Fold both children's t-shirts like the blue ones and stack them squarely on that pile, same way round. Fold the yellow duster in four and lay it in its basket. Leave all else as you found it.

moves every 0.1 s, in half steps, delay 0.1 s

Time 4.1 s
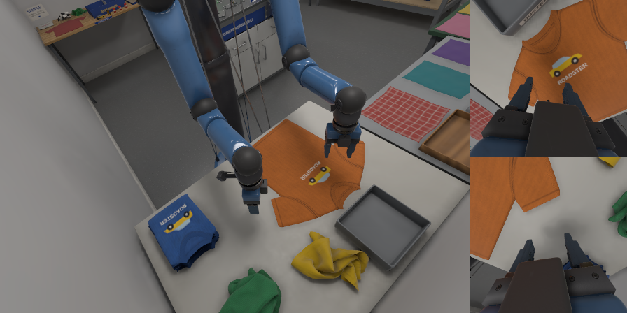C551 R487675334499600500495500400063e448628404 L561671373502600496402503518062e534620451

R575516503500470500500 L543518522504530500500
R573518502498472499496 L543520522504528500496
R570518500499472497500 L543520520502528501500
R565518500501470498496 L540522519502530501496
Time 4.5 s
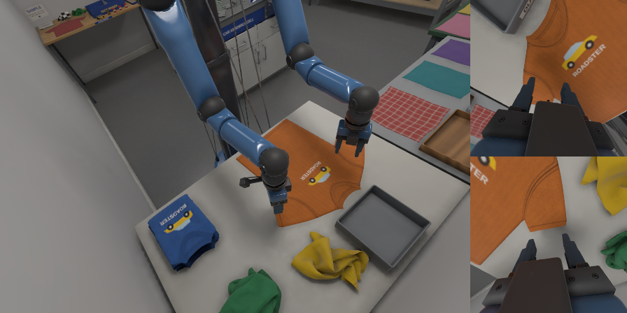C551 R504679334500600500518500402055e456625399 L571675378500600498409501540054e538619452

R563520501500470500500 L538524518503530499500
R561522500500470500495 L535530518503530499496
R555528499500470500500 L533538515502528501500
R550534499498472499497 L531544514500528500496
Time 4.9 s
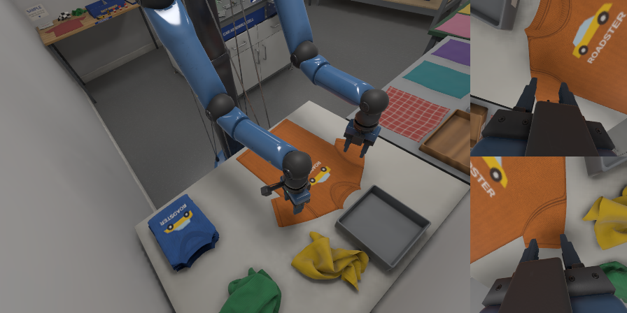C551 R518684334499600500541500409046e464620394 L580682381500600500420500561046e542619452

R543538500499474497500 L528548512501528498500
R537540499501476498500 L524548510501526498500
R530536500500480500500 L517540507498520499500
R520526501498484499500 L513530505498514499500
